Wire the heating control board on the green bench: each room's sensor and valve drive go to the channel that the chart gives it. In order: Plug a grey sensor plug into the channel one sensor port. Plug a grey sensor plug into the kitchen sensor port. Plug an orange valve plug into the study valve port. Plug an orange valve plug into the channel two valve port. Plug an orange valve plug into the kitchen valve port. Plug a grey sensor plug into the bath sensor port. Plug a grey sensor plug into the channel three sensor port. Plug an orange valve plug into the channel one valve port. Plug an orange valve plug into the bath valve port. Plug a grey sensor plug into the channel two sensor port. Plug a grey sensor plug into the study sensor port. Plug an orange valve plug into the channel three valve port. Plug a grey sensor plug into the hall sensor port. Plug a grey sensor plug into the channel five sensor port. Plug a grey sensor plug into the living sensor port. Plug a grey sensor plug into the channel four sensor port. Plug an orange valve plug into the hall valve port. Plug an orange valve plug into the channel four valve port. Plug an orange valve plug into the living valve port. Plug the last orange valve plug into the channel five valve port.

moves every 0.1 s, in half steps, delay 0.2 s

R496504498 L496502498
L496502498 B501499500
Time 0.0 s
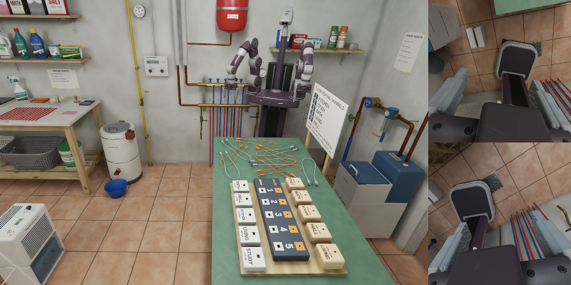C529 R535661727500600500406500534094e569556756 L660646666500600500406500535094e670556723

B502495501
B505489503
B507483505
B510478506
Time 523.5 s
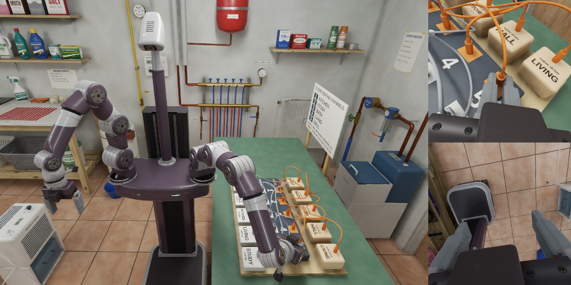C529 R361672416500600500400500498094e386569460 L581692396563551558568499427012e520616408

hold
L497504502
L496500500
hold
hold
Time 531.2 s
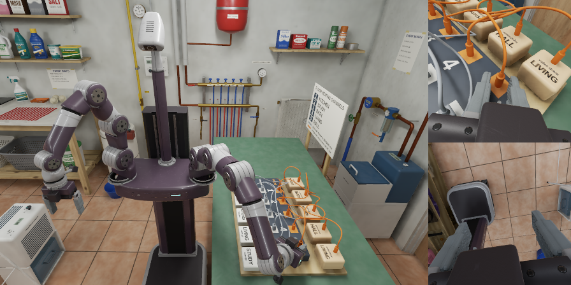C529 R361672416500600500400500498094e386569460 L580691396565544562569501427027e520620406

L458444467
L453412470498500501500
L460390478497502499500
L480382479495510496500
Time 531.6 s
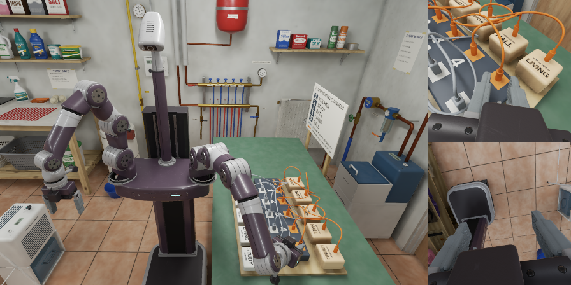C529 R361672416500600500400500498094e386569460 L575684391565545561568501427027e517617406

L501390471490520492500
L520416452485532488500
L528442435482542486500
L525458420480548484500
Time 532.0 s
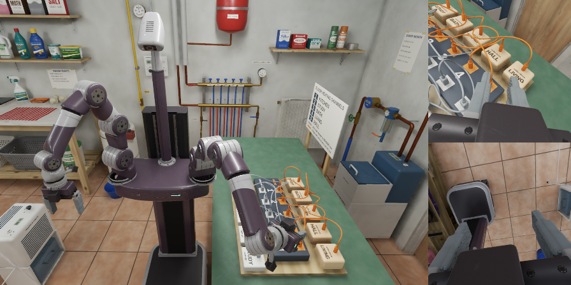C529 R361672416500600500400500498094e386569460 L572661385573546551560494420027e510602411

L516462412479554485500
L503460411479558489500
L490456412482558490500
L473454413484558493500
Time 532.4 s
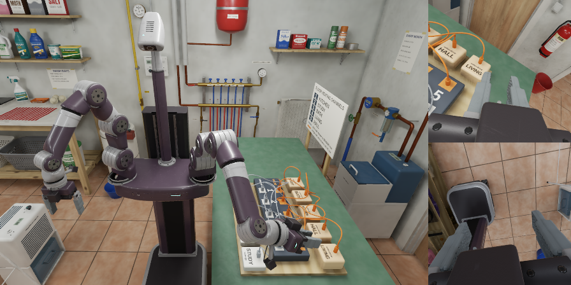C529 R361672416500600500400500498094e386569460 L577652368589542515527477407027e506595415

L459456412486560497500
L444460419490562499500
L433464427494562502500
L420470437499562503500
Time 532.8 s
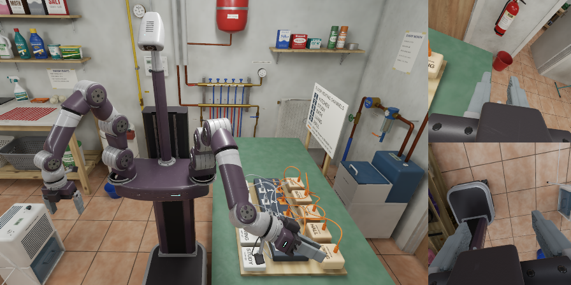C529 R361672416500600500400500498094e386569460 L570643349588538473486467407027e502588422

L408478447500562504500
L397486461506562506500
L392494476510560508500
L386502491514560508500
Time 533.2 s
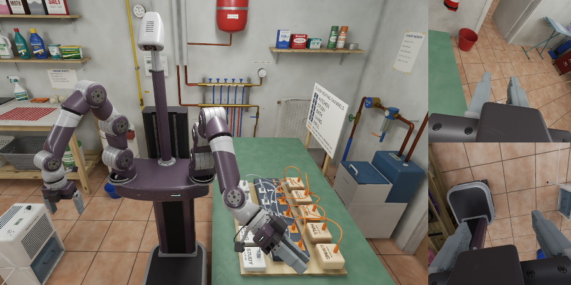C529 R361672416500600500400500498094e386569460 L555638337571539442453465419027e499581430

L382512508519558507500
L382518527524556508500
L387524543529554508500
L396528556530552507500
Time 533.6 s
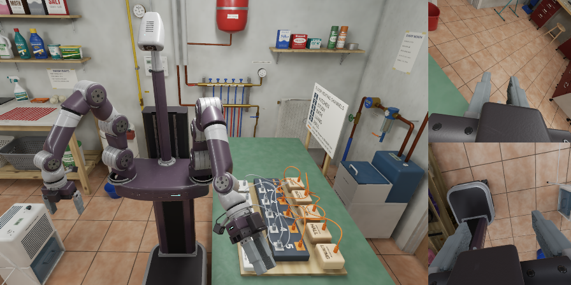C529 R361672416500600500400500498094e386569460 L528638336536550421422470445027e495576439

L403534568532548506500
L411540587538544504500
L420544605542542502500
L434544617544540498500
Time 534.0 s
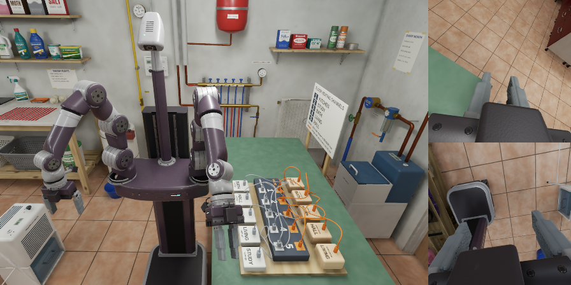C529 R361672416500600500400500498094e386569460 L507644348506568426407476470027e492570448

L445542627546538497500
L460538632548534493500
L474534635550530492500
L487530638547526489500
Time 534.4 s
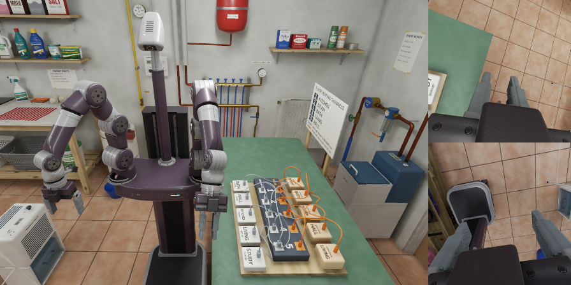C529 R361672416500600500400500498094e386569460 L495652369492584447402484489027e490566458

L497526639548524486500
L503528628544520487500
L504532611539516487500
L496542580527510490500
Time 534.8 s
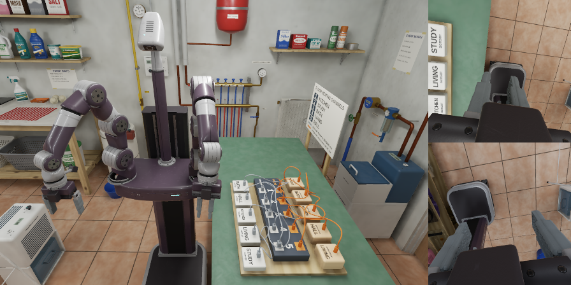C529 R361672416500600500400500498094e386569460 L492658401493598482400494507027e488565468

L489550550517506494500
L490536525
L496514509
hold
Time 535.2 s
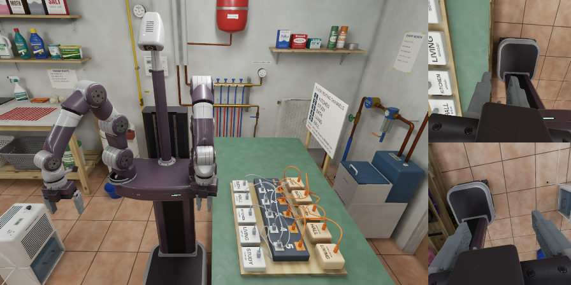C529 R361672416500600500400500498094e386569460 L491666415498600498401499513027e488565469

hold
hold
hold
L502500499
hold
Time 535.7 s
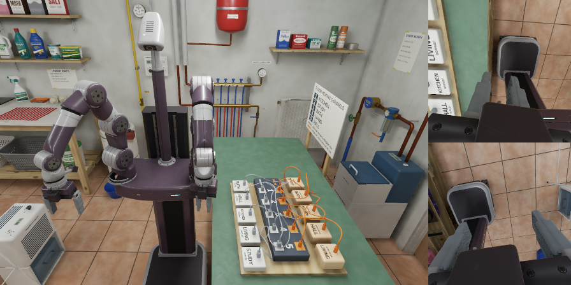C529 R361672416500600500400500498094e386569460 L490668416498600500401498513027e488565468

L502500499
hold
hold
hold
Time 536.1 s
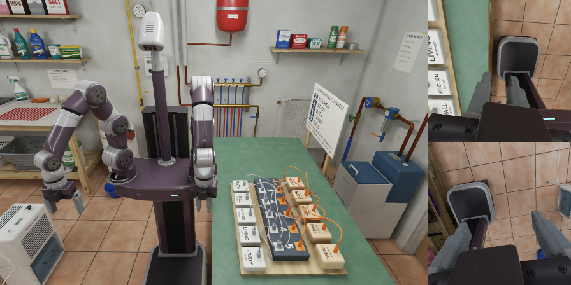C529 R361672416500600500400500498094e386569460 L491668416498600500401498513027e488565468

R501494502 L500494500
R501488502e500488500 L500486500e500490500
R500478500e499476498 L501478502e500478500
R500468500e498468497 L501470502e501468497
R501460502e500462500 L500462500e500462500
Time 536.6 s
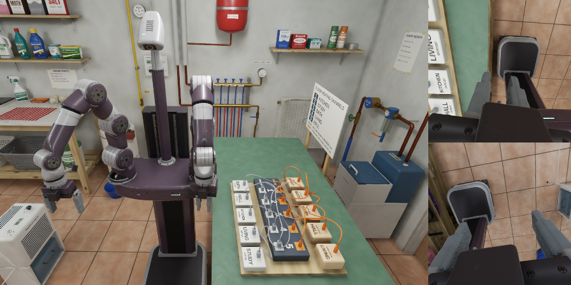C529 R361671416500600500400500498094e386568460 L490666416498600500401498513027e488565468

R501452502e502460503 L500452500e500460504
R501448502e504458507 L501448502e498460508
R500454500e502460503 L501452502e499460506
R500458500e500462500 L501458502e500460500
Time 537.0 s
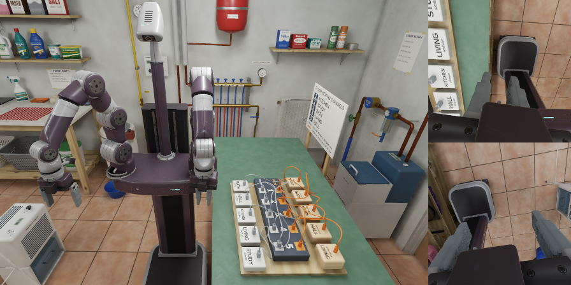C529 R361662416500600500400500498094e386560461 L490658416498600499401498513027e488557469

R500460500e500460500 L498460501e500460500
R501462502e500460500 L500462500e499460498
R501462502e499460498 L501464502e501460497
R501458502e500460500 L501460502e500460500
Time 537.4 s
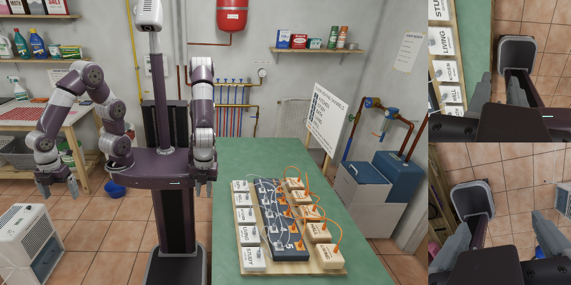C529 R361653416500600500400500498094e386552461 L490649416498600500401498513027e488548470

R501458502e500460500 L501458502e500460500
R500460500e499460498 L501460502e500460500
R500460500e499460498 L501462502e501460497
R500458500e500460500 L500458500e500460500
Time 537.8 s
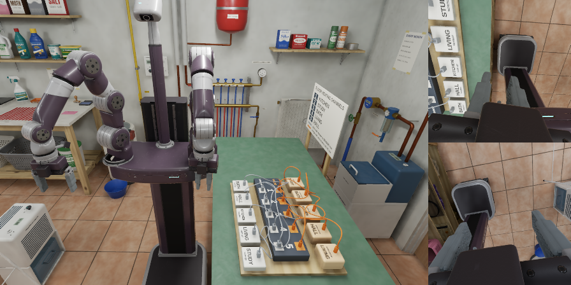C529 R361644416500600500400500498094e386543461 L490640416498600500401498513027e488540469

R501458502e501460502 L500456500e500460500
R501460502e500460500 L500460500e500460500
R501460502e499460498 L501462502e499460498
R500458500e500460500 L501458502e500460500
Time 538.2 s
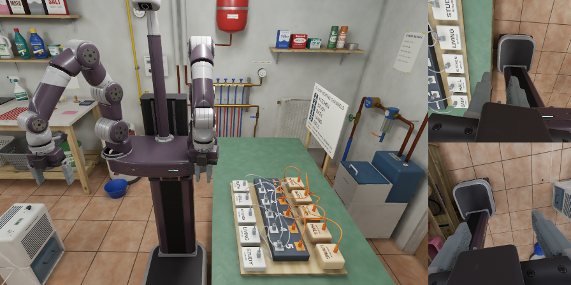C529 R361636416500600500400500498094e386535461 L490632416498600500401498513027e488531470

R500460500e500460500 L501458502e500460500
R501458502e500460500 L501460502e500460500
R501458502e500460500 L500460500e500460500
R501460502e500460500 L500458500e500460500
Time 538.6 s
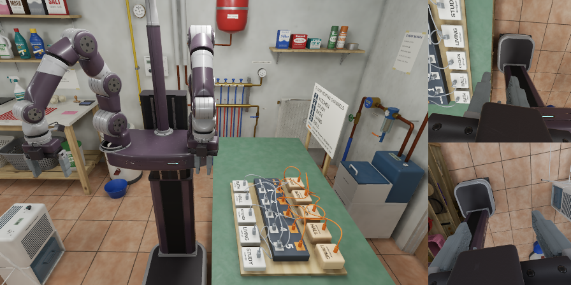C529 R361627416500600500400500498094e386526461 L490623416498600500401498513027e488523469

R501462502e499460498 L501460502e499460498
R500460500e499460498 L501462502e501460497
R500458500e500460500 L501460502e500460500
R501460502e500460500 L500460500e500460500
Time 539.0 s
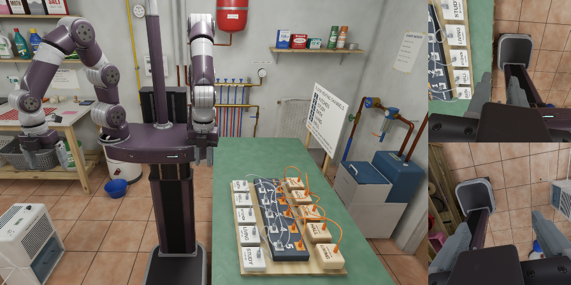C529 R361619416500600500400500498094e386517461 L490615416498600500401498513027e488514469

R501460502e500460500 L500460500e500460500
R501464502e498462497 L501464502e500460496
R500472500e496464493 L501472502e501462490
R500482500e497474495 L501482502e500474493
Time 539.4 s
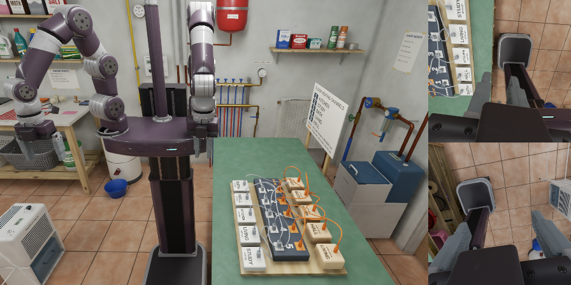C529 R361610416500600500400500498094e386509461 L490606416498600499401498513027e488506469

R500490500
hold
hold
hold
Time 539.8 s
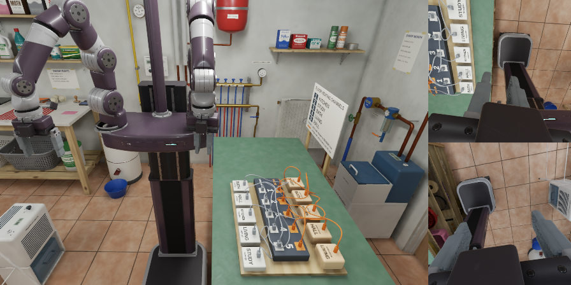C529 R361608416500600500400500498094e386504460 L490604416498600500401498513027e488500468

hold
hold
hold
hold
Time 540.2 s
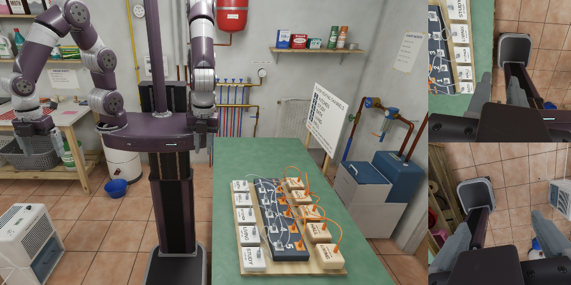C529 R361607416500600500400500498094e386504460 L491604416498600500401498513027e488500468

hold
hold
hold
hold
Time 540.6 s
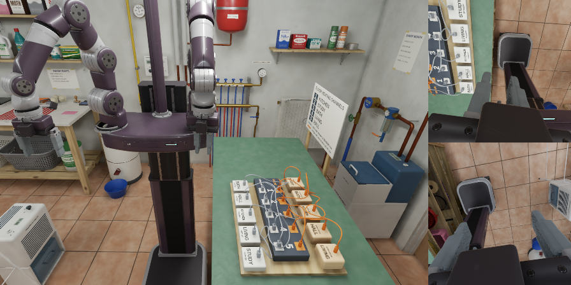C529 R361607416500600500400500498094e386504460 L491604416498600500401498513027e488500468

hold
hold
hold
hold
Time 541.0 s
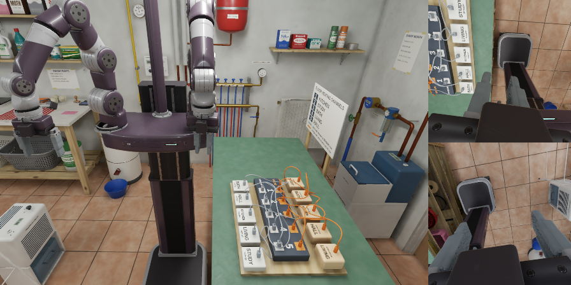C529 R361607416500600500400500498094e386504460 L491604416498600500401498513027e488500468

done
